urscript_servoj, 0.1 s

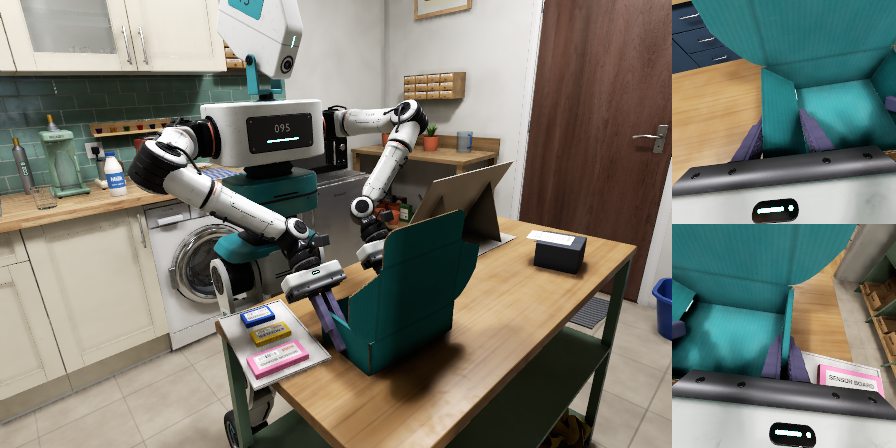R joints 88 28 -125 101 -154 58 109, 589 -141 27, 71 -1 -71, -1 -100 0, 9. L joints 97 10 -134 97 -145 56 120, 586 66 37, 71 -1 -71, -1 -100 0, 56. Torso joints 399. Base. Camera 1119 -525 504, -77 55 -32, 59 80 -4
servoj([1.5439, 0.4856, -2.1876, 1.7650, -2.6923, 1.0124, 1.9044]) # right
rq_move(237) # right
servoj([1.6896, 0.1815, -2.3449, 1.6931, -2.5275, 0.9773, 2.0976]) # left
rq_move(143) # left
set_torso([0.399])
set_base([0.000, 0.000, 0.0000])

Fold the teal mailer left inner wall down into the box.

servoj([1.5422, 0.4818, -2.1867, 1.7585, -2.6845, 1.0058, 1.9015]) # right
rq_move(242) # right
servoj([1.6800, 0.1983, -2.3397, 1.6908, -2.5374, 0.9752, 2.0869]) # left
rq_move(141) # left
set_base([0.000, 0.000, 0.0002])
